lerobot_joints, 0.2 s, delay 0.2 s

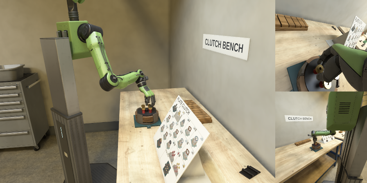R joints -16 34 110 -100 105, 306 -417 113, 2 5 -100, -12 -99 -5, 25, tips 11 26 124, 25 67 125, 7 63 124, -11 43 56. Torso joints 931. Base. Camera -658 -1279 646, 67 67 -32, 70 -71 -5
{"j1.pos": -16.5, "j2.pos": 34.4, "j3.pos": 110.0, "j4.pos": -99.6, "j5.pos": 105.3, "grip.pos": 26, "thumb_x.pos": 10.5, "thumb_y.pos": 25.6, "thumb_z.pos": 124.5, "index_x.pos": 25.3, "index_y.pos": 66.8, "index_z.pos": 125.4, "middle_x.pos": 6.6, "middle_y.pos": 63.5, "middle_z.pos": 123.8, "ring_x.pos": -10.7, "ring_y.pos": 42.7, "ring_z.pos": 56.2, "t1.pos": 931.3, "forward.pos": 0.0, "left.pos": 0.0, "turn_left.pos": 0.0}

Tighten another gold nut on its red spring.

{"j1.pos": -16.5, "j2.pos": 34.9, "j3.pos": 111.7, "j4.pos": -101.6, "j5.pos": 105.3, "grip.pos": 31, "thumb_x.pos": 14.6, "thumb_y.pos": 26.2, "thumb_z.pos": 124.4, "index_x.pos": 24.0, "index_y.pos": 67.2, "index_z.pos": 125.4, "middle_x.pos": 5.7, "middle_y.pos": 73.7, "middle_z.pos": 126.0, "ring_x.pos": -10.1, "ring_y.pos": 40.4, "ring_z.pos": 64.6, "t1.pos": 931.2, "forward.pos": -0.2, "left.pos": 0.0, "turn_left.pos": 0.0}
